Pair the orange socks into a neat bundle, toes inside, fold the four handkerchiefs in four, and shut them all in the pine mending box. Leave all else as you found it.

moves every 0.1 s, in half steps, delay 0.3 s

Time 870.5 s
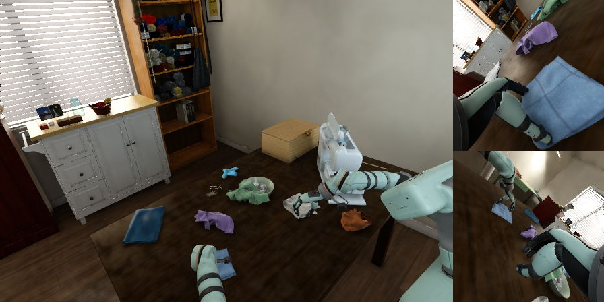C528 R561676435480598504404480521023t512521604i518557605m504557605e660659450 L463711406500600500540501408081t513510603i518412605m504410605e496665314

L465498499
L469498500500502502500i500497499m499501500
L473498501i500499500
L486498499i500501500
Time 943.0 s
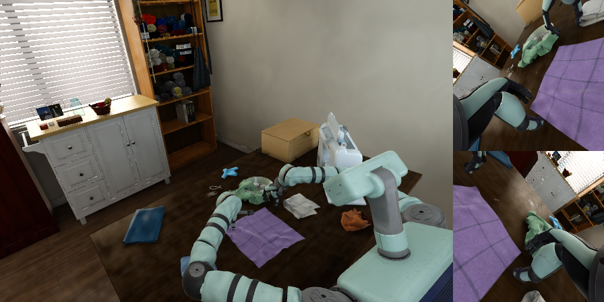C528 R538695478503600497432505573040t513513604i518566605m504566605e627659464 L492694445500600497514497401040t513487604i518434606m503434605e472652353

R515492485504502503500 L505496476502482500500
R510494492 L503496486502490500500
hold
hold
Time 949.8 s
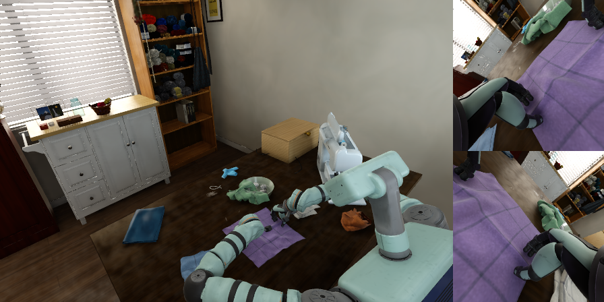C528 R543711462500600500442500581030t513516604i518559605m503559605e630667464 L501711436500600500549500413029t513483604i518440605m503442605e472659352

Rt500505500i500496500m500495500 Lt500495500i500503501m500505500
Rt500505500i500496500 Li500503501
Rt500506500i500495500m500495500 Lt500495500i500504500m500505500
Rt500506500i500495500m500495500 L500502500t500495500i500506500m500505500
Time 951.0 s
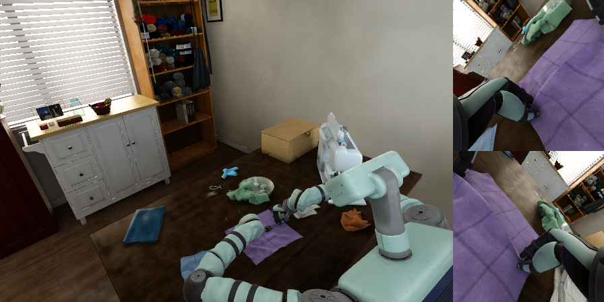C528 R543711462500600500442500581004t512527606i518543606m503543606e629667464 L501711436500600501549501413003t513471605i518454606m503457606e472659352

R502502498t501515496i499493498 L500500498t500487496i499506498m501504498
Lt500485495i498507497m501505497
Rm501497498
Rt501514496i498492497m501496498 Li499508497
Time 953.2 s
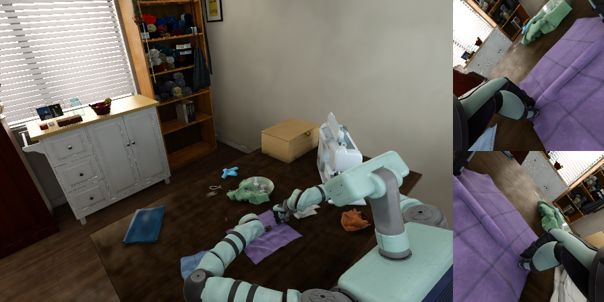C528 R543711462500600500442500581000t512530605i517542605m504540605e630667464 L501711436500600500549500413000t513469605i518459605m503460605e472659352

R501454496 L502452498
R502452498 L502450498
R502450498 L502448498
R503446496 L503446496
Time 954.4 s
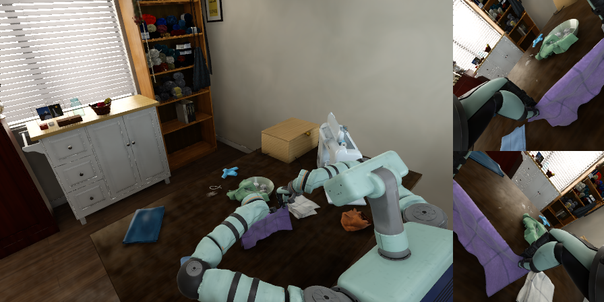C528 R546683457497600504442496582000t512530605i517541605m504540605e630650465 L504682431497600504549505413000t513469605i518459605m503461605e471643349

R525480464504500501500 L525478464504500503500
R523484464504500503500 L525484466502500502500
R521488467 L522488470502500502500
R514492480 L512494480
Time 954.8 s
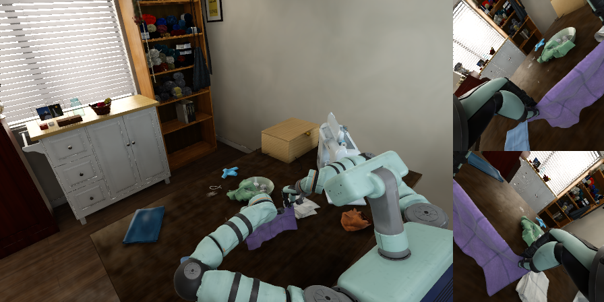C528 R551677450495600507442492581000t512530605i517541605m504540605e632643465 L508676423496600508549509413000t513469605i518459605m503461605e471638344

L505496493
hold
hold
hold
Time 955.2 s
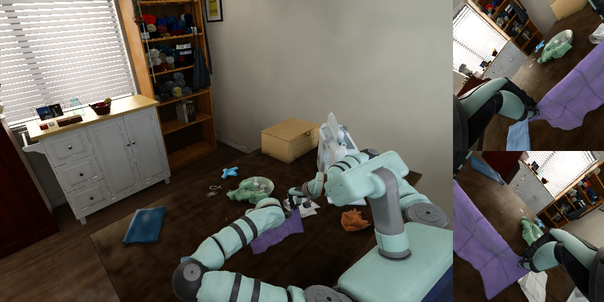C528 R554675445494599508442490581000t512530605i517541605m504540605e632638464 L512674418494599509549511414000t513469605i518459605m503461605e471635342

hold
hold
hold
hold
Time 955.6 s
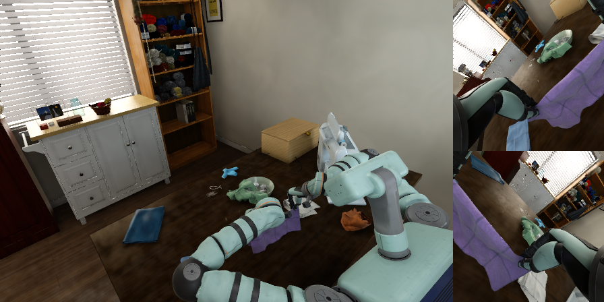C528 R554675445494600508442490581000t512530605i517541605m504540605e632638464 L512674418495599509549510414000t513469605i518459605m503461605e471635342

hold
hold
hold
hold
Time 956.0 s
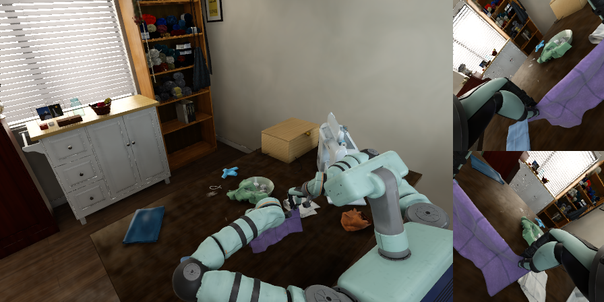C528 R554675445494600508442490581000t512530605i517541605m504540605e632638464 L512674418495599509549510414000t513469605i518459605m503461605e471635342

hold
hold
hold
hold
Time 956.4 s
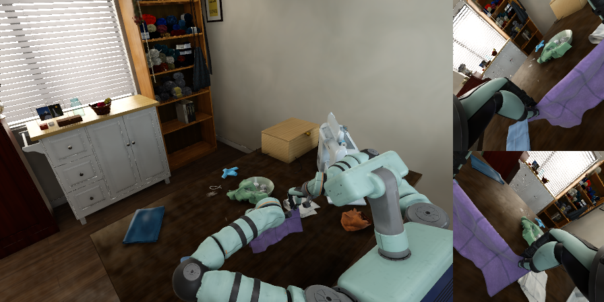C528 R554675445494600508442490581000t512530605i517541605m504540605e632638464 L512674418495599509549510414000t513469605i518459605m503461605e471635342

hold
hold
hold
hold
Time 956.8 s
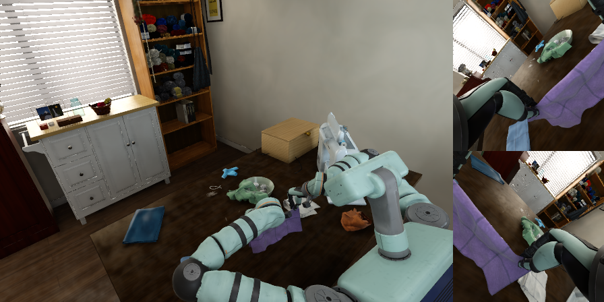C528 R554675445494600508442490581000t512530605i517541605m504540605e632638464 L512674418495599509549510414000t513469605i518459605m503461605e471635342

hold
hold
hold
hold
hold
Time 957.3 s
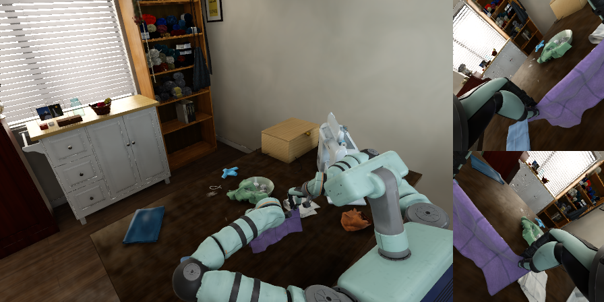C528 R554675445494600508442490581000t512530605i517541605m504540605e632638464 L512674418495599509549510414000t513469605i518459605m503461605e471635342

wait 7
R508510489 L508510489
R512520480 L514524482
R512524482 L511526484
R506524489 L508526489500500498500
R497520504 L499522504498500498500
R491518517498500500500 L491520517
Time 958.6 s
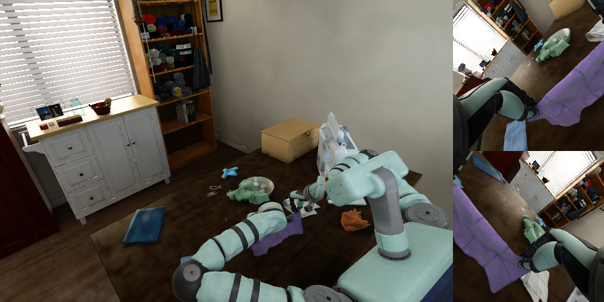C528 R556678443494599508442490581000t512530605i517541605m504540605e632639464 L513678416494599509549511414000t513469605i518459605m503461605e471636342

R482518529496500497500 L482518529498500500500
R474516540 L474516540496500497500
R473516544498500500500 L471516543
R473518544498500500500e496542501 L471516543498500500500
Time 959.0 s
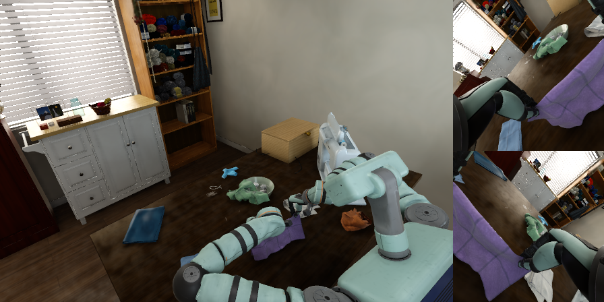C528 R554684445495600507442491581000t512530605i517541605m504540605e632643465 L512684418496600508549509414000t513469605i518459605m503461605e470640343

R474520542496500497500 L474518542496500499500
R476520540496500497500 L474520540496500497500
R476520538496500499500 L476522538496500497500
R476522538496500499500 L477522536496500497500
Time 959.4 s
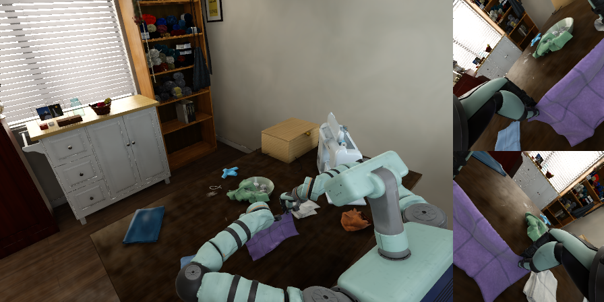C528 R548688455497600505442494581000t512530605i517541605m504540605e631650465 L505688428497600505550505413000t513469605i518459605m503461605e471644347

R476522538496500497500 L477522536496500497500
R477524534496500497500 L479522537496500497500
R479524533494500497500 L479524533496500497500
R480526531493500497500 L480524531494500497500
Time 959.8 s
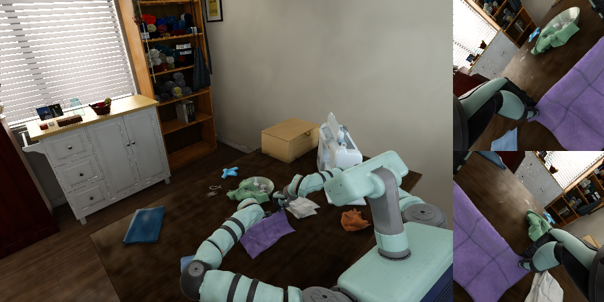C528 R542694464499600501442499582000t512530605i517541605m504540605e629656465 L500694437500600500550500413000t513469605i518459605m503461605e472649351

R482526529493500495500 L480524529493500497500
R483524527495500495500 L483526527493500497500
R483522525494500497500 L485524526493500497500
R486522522494500497500 L486522522494500497500
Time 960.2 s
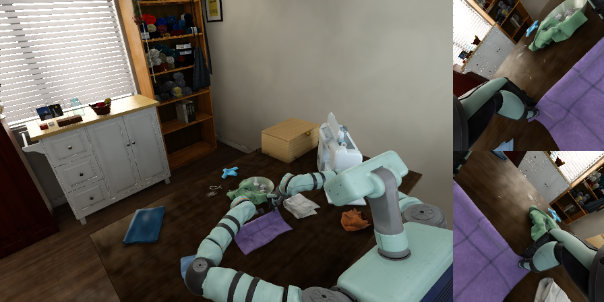C528 R538700471503600495442506581000t512530605i517541605m504540605e625660464 L495700444503600495550495413000t513469605i518459605m503461605e474653357

R488522520494500497500 L488522520494500497500
R491520517496500497500 L491520517496500497500
R494510509 L494510509498500498500
R500500502500500500500
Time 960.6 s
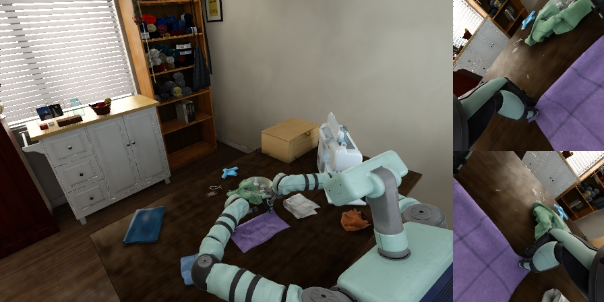C528 R534706477507599490443512581000t512530605i517541605m504540605e620663462 L491706450506599489549488414000t513469605i518459605m503461605e476657362

hold
hold
hold
R500498500i500492497 L500498500t501487496
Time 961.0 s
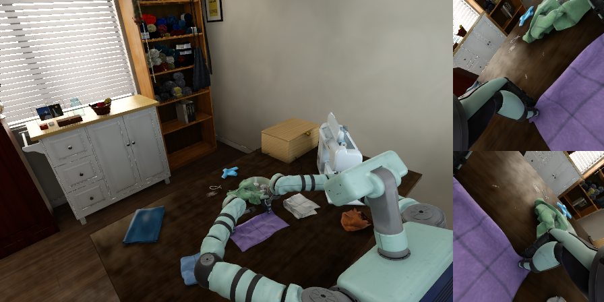C528 R533709479508599489443514581000t512530605i517541605m504540605e618665461 L490709452508599488549485414000t513469605i518459605m503461605e478658365

R500500502t501508497i500497499m500501499 L500500502t500492497i499502499m500499499
R500498502502500502500t501499498i501507500m500510500 L500500502502500502500t500501498i500492500m500490500
R499496504504500503500t501492499i500513501m500514500 L499498504504500503500t500508499i500487501m500483501
R497496506504500503500t500490500i500513500m500513501 L497494506504500503500t500510499i500488499m501485500
R495496507504500503500t500492501i500511500m500509501 L495494507506500503500t500508501i500489500
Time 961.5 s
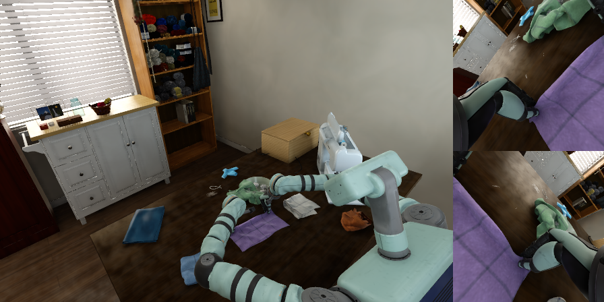C528 R532709479508599489443514581000t512530605i518541605m504541605e618665461 L490709452507599488549486414000t513469605i518459605m503460605e478659365

R494494509506500503500t500497500m500504500 L494494509507500503500i500495500
R494490509507500505500i500502500 L494492511507500503500m500499500
R496484509507500505500 L496484509507500503500e503494507
R498480508507500505500 L499478506507500505500
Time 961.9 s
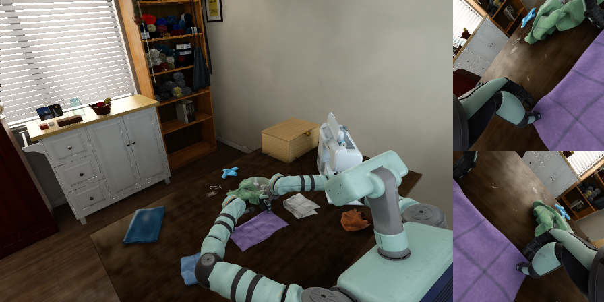C528 R531709481506599491442511581019t512523604i518554606m503555606e617665461 L489709454505599491549489414019t513477604i518446605m504444605e478659365

R500470502509500506500 L500470500507500505500
R503464496507500505500 L500464498507500503500
R503474496 L501474496506500503500
R502488498 L502488498
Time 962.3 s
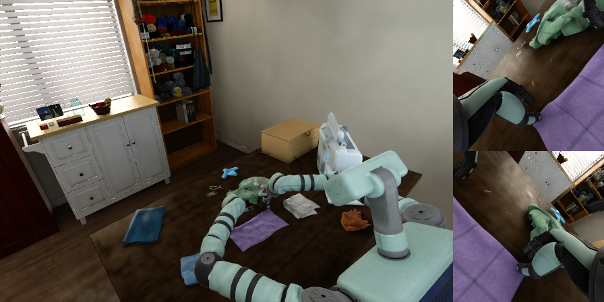C528 R530707483503600496442505581021t513522604i518556606m503556605e618665461 L487706457502600496549495413022t513478605i518444606m504443605e478658365

hold
L502498498
R502494498t500497500i500503500m500503500 L503496496500502500500t500502500i500498500m500498501
R507484497502492500500t500494500i500506500m500506500 L502484492500510500500t500506500i500494500m500494501
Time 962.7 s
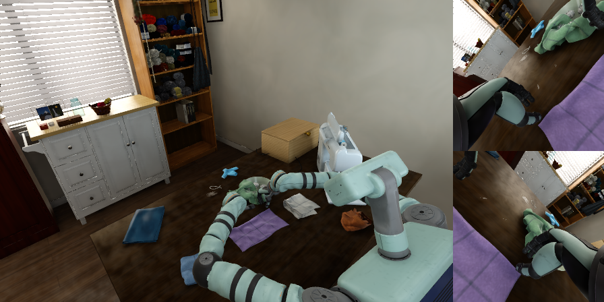C528 R530702483500600499442501581021t513522604i518556606m503556605e619663462 L487702457500600500549500413022t513478605i518444606m504443605e477656364

R513472496502482500500 L500472488500518500500m500495500
R517466495500476502500 L499464485500522500500
R518466493500474502500 L499464485500526500500
R518470491500472500500 L501468486500528500500
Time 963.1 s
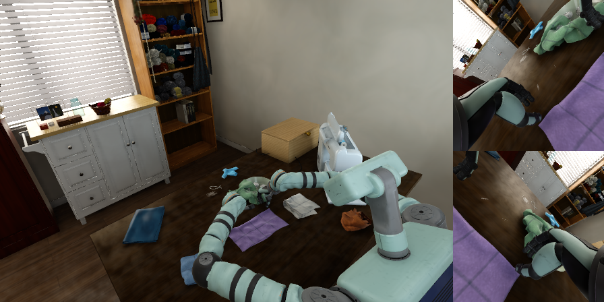C528 R530701483500600500440500580026t513520604i518559606m503559605e619662462 L487701456500600500547500411026t513480605i518442606m504441606e477656363

R518474491498470500500 L501474486500530500500
R519480487498468500500 L503480486500532498500
R518484483500468500500 L502486488500532500500
R520486481500468500500 L504486489500532500500
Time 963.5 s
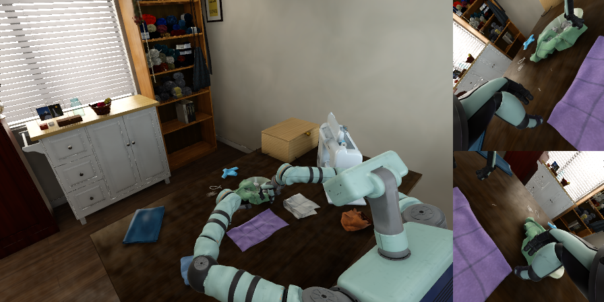C528 R534694482500600501425499566033t513517604i518562606m503562605e626660464 L487694453500600500529500404034t513484605i518438606m504438605e474653358

R522488480500466500500 L504488489500534500500
R523490478498466500500 L504488489500534500500
R521490478498468500500 L504490491500532498500
R521490476500468500500 L504492491500532498500
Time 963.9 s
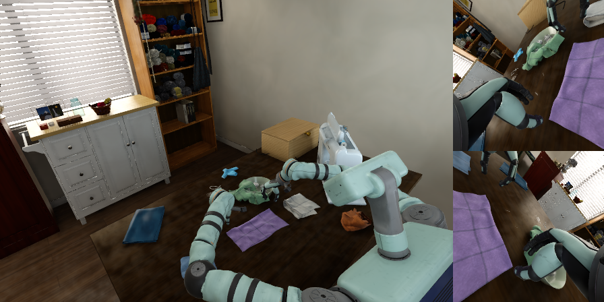C528 R537691479500600501411500546033t513516604i518562606m503562605e632660465 L487691451500600500504500400034t513484605i518438606m504438605e473654355

R521492474500470500500 L504492491500530500500
R519494475498472500500 L505494493500528500500
R519496475498472500500 L505494495500526500500
R519496477500476498500 L503496494500524500500
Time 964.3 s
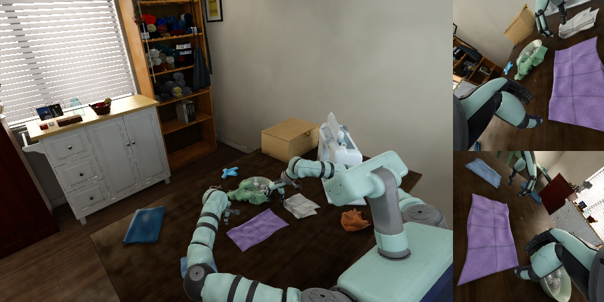C528 R542689474500600501402500522033t513516604i518562606m503562605e637661465 L488689449501600500478500402034t513484605i518438606m504438605e472655354

R516496479500480500500 L503496494500520500500
R509496485498488500500 L503498496500512500500
hold
hold
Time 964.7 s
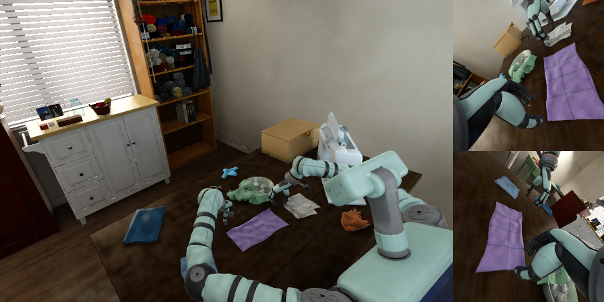C528 R546689469500600501400500501033t513516604i518562606m503562605e640662465 L488689448501600500459500409034t513484605i518438606m504438605e473657355

hold
hold
R498498491500494500500t500497500i500502500m500502500 L508496502500506500500t500501500i500498500m500498500
R493500484500486500500 L515498507500514500500t500502500
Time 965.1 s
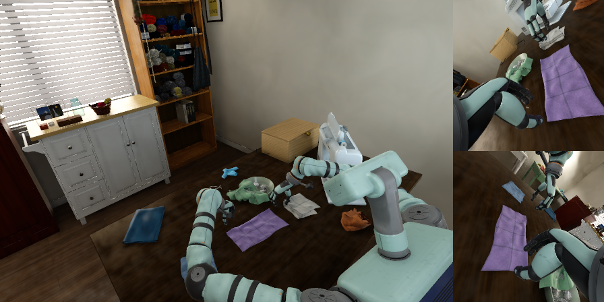C528 R547689467500600500400500496033t513516604i518562606m503562605e641663465 L488689448501600500454500411034t513484605i518438606m504438605e473657356

R488502479500482500500 L520502512500518500500m500498500
R484504479500480500500 L524504515500518502500
R481506474500480500500 L527506517500520500500
R479508471502478500500 L529508518500522500500
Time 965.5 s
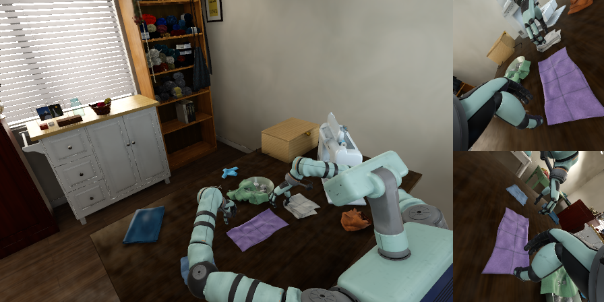C528 R545689465500600500401500489037t513514604i518564606m503564605e639663465 L490689449501600500448500415036t513485605i518436606m504436605e474658358

R473512470500476502500 L533512519502524500500
R469514470500476502500 L537514521502524500500
R466516467500476500500 L540516524500522500500
R462518464500478500500 L544518525500522500500
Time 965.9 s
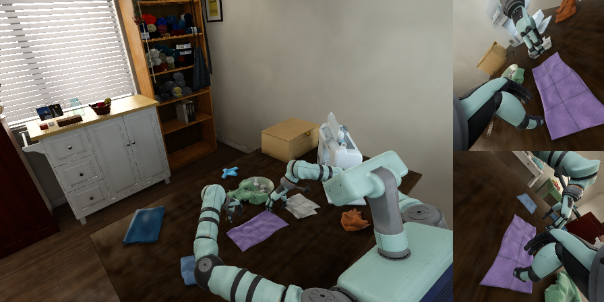C528 R540692460500600500404500473038t513514604i518564606m503564605e634665465 L496692453500600500435500424038t513486605i518436606m503435605e478660364

R455522461502480500500 L550522526500520500500
R451528460502480500500 L552526526500516500500
R461532468500482502500 L541530518502512502500
R477534481500486502500 L527534509502510502500
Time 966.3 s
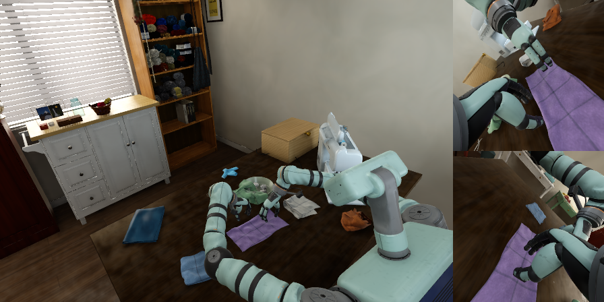C528 R532696453500600500410500456038t513514604i518564606m503564605e624669462 L505696459501600500422500437038t513486605i518436606m503435605e484662373

R491538492 L514538503e516516511
R499538496 L504540499
R501522496 L503524496
R502506498
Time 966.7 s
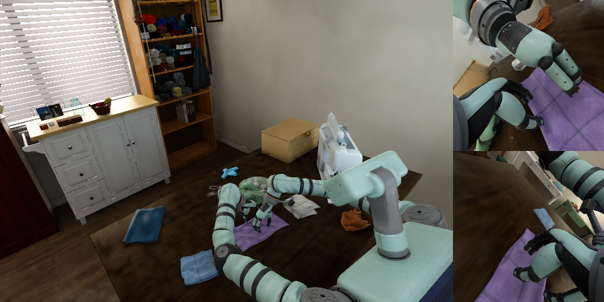C528 R524704447500600500416500445038t513514604i518564606m503564605e614673458 L513704463500600500417500445038t513486605i518436606m504435605e490666379

hold
hold
hold
hold
R502498498
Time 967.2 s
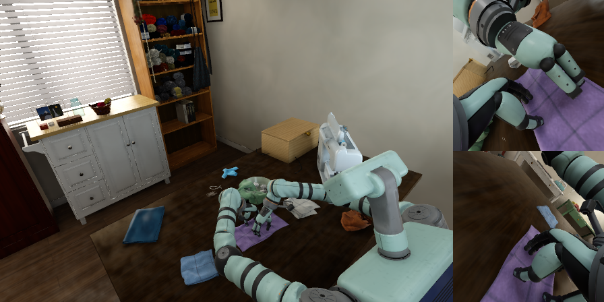C528 R524709447500600500416500445038t513514604i518564606m503564605e614676457 L513709463500600500417500444038t513486605i518436606m504435605e491668379

R502500498 L501498496
R502502498 L501500496
R500502498
R500502498 L502498498
R502502498 L502498498
R502502498 L502498498
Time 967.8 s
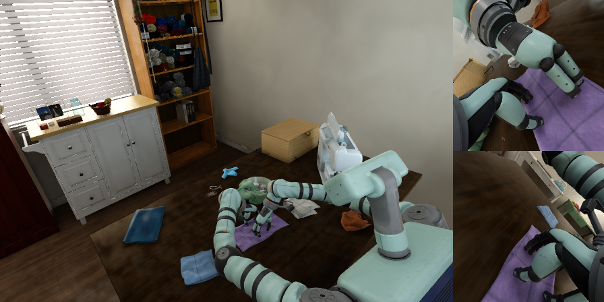C528 R524710447500600500416500445038t513514604i518564606m503564605e614677457 L513709463500600500417500444038t513486605i518436606m504435605e491669379

R502502498 L502500498
R502502498
hold
hold
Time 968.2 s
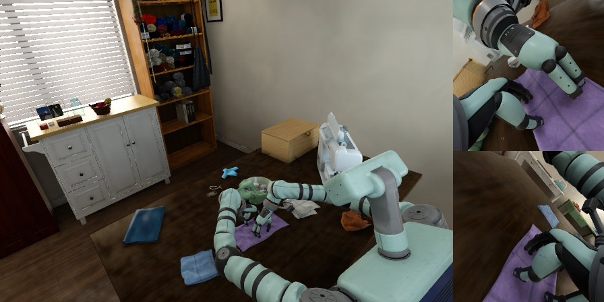C528 R524711447500600500416500445038t513514604i518564606m503564605e614677457 L513710463500600500417500445038t513486605i518436606m504435605e491669379

Ri500501500m500501500
Rt500501501
R502504498 L501498496
L501500496
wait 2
R502504500 L502500498
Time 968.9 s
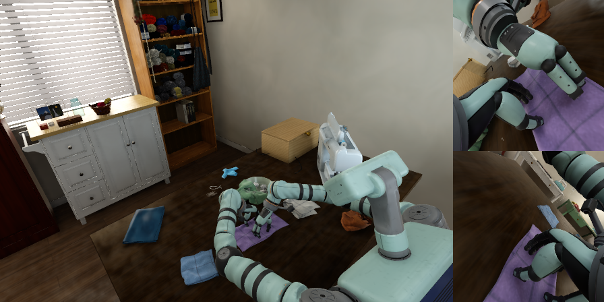C528 R524711447500600500416500445038t512514605i518564605m503565605e614677456 L513710463500600500417500444038t513486605i518436606m504435605e491669379

Rt501500500
hold
Rt501500499
hold
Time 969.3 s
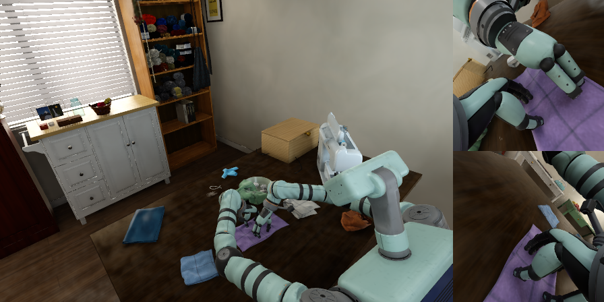C528 R524711447500600500416500445038t512514605i518565605m503565605e614677456 L513711463500600500417500444038t513486605i518436606m504435605e491670379

Lt500500499
Li500499499
L500498498
L500500498i500499500
hold
L500500498
Rt501500501m500500501 L500502498
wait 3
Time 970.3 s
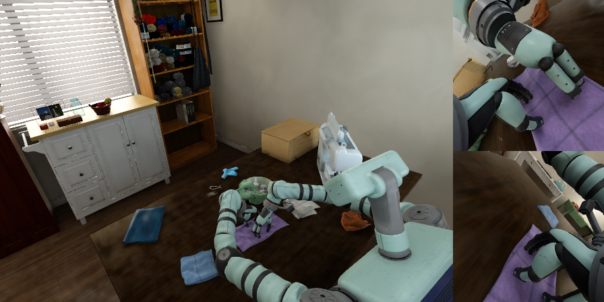C528 R524711447500600500416499445038t513514604i518565605m503565605e614678456 L513711463500600500417500444038t513486604i518435605m504436605e491670379

Rt500503500i500497500m500497500 Lt500498500i500503500m500502500
Rt500505500i500495500m500494500 Lt500496500i500505500m500504500
Ri500495500
Rt500506500i500495500m500495500 Lt500496500i500505500m500504500
Rt500506500i500495500m500494500 Lt500496500i500505500m500504500
Rt500506500i500495500 Li500505500m500504500
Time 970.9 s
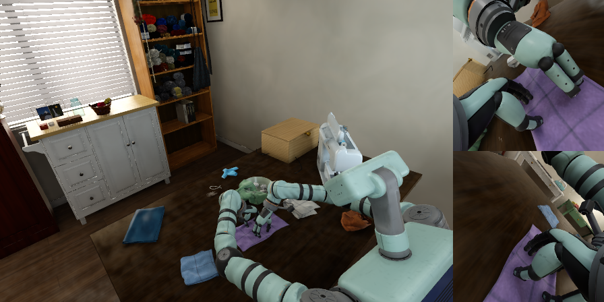C528 R524711447500600500416500445033t512515605i518562605m503561605e614677456 L513711463500600500417500444034t513484604i518437605m504438605e491670379

Rt500506500i500495500m500494500 Lt500497500i500505500m500504500
Rt500507500i500495500m500494500 Lt500497500i500505500m500504500
Rt500507500i500494500m500494500 Lt500497500i500505500m500504500
Rt501508499i500494500m500494500 Lt500497500i500505500m500504500
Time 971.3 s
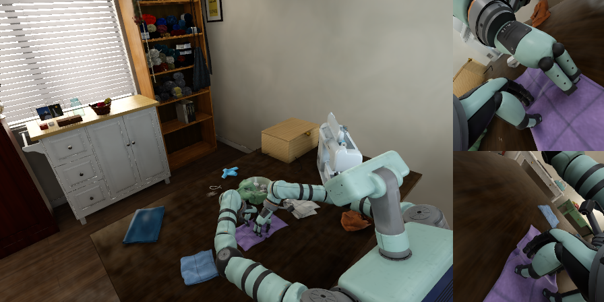C528 R524711447500600500416500445023t512519605i518556605m503555605e614677456 L513711463500600500417500444026t513481604i518442605m504442605e491670379

Rt501504499i500494500m500494500 Lt500497500i500505500m500504500
R500504500i500494500m500494500 Lt500497500i500506500m500504500
Ri500494500m500494500 Lt500496500i500506500m500504500
Ri500494500m500494500 Li500506499m500504500
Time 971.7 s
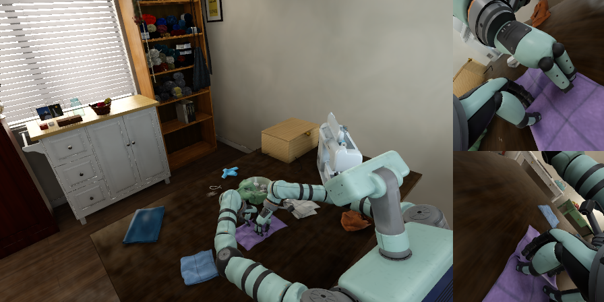C528 R524711447500600500416500445012t512524605i518550606m503548606e614677456 L513711463500600500417500444018t513478604i518447605m504447605e491670379

Ri500493499m500494500 Lt500496500i500506499m500505500
Rt500503499i500497499m500499499 Lt500496500i500506500m500505500
Rt501509498i500496498m500498498 L500500498m500505500
Rt501513497i499494498m500498498 L500502498t499495500i500506499m500505500
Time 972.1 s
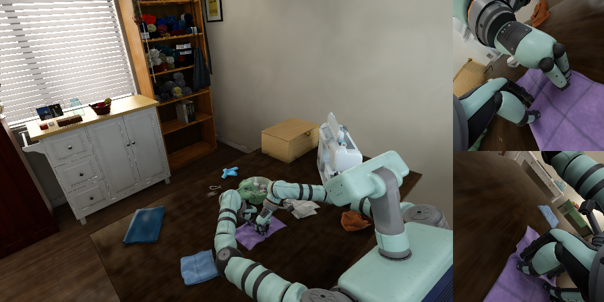C528 R524711447500600500416500445005t513525605i518543606m503542606e614677456 L513711463500600500417500444009t513474604i518453605m504452605e491670379

R502504498t501513496i499493497m500496498 Lt499495500i500506498m500505500
Lt499494500m500505500
Lt500496499m500501499
R502504500 Lt500491497i498507497m500503498
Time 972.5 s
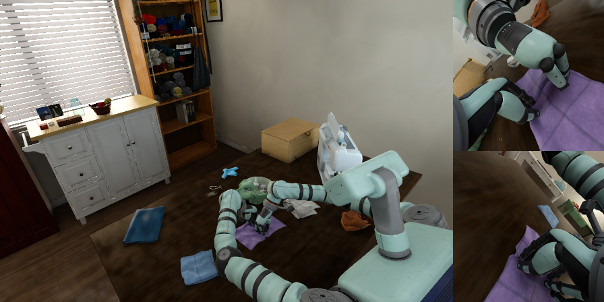C528 R524711447500600500416500445001t512527604i518541605m503541605e614677456 L513711463500600500417500444001t513472605i518457606m504458605e491670379

Lt501487496i498510496m500504498
Lt501486496i498511496m500505498
Rt502512497
hold
Lt501485495
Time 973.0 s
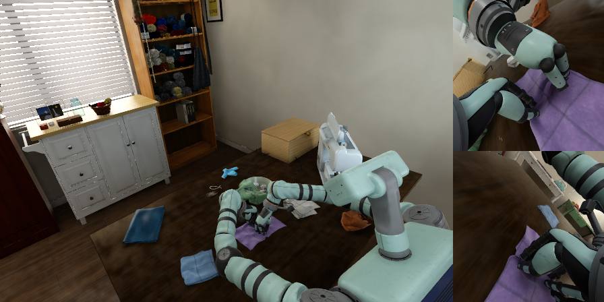C528 R524711447500600500416500445001t512527604i517540605m503541605e614677456 L513711463500600500417500444000t513471605i518458605m503459605e491670379

hold
hold
hold
L498504498
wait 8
L500502500
hold
L498504498
hold
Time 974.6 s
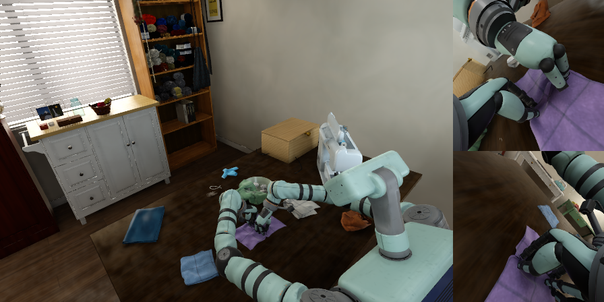C528 R524711447500600500416500445001t512527604i517541605m503541605e614677456 L513711463500600500417500444000t513471605i518459605m503460606e491670379

hold
R502488500 L498488498
R502472500500498500500 L498470498
R502456498m501496498 L498456498
R503448496 L501448496
R503446496 L503446496
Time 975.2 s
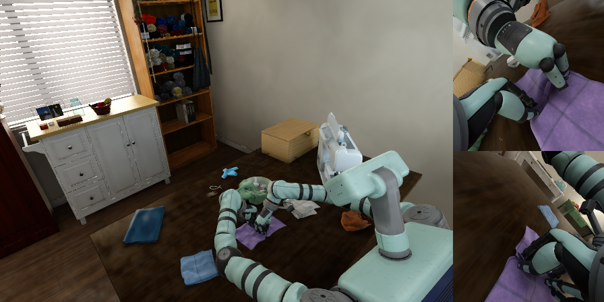C528 R524710447500600500416500445000t512528604i517541605m503541605e614677457 L513710463500600500417500444000t513471605i518460605m503459606e491669379

R502446498500500498500 L502444498500502498500
R504444501 L502444500
R508444502 L506444501500500500500
R511444504 L511444504
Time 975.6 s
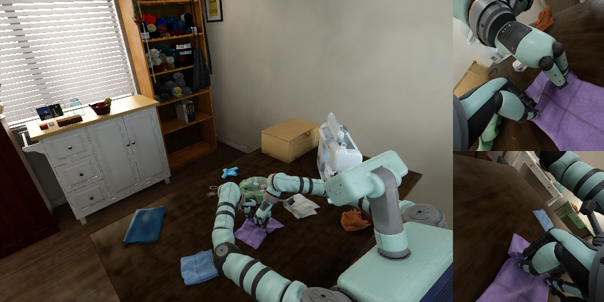C528 R524700447500600500417500445000t512528604i517541605m503541605e613671458 L513700463500600500417500444000t513471605i518460605m503459606e490664379

R515446507 L515444507
R518452510 L519450508
R520456510 L520458510
R520462510 L520464510
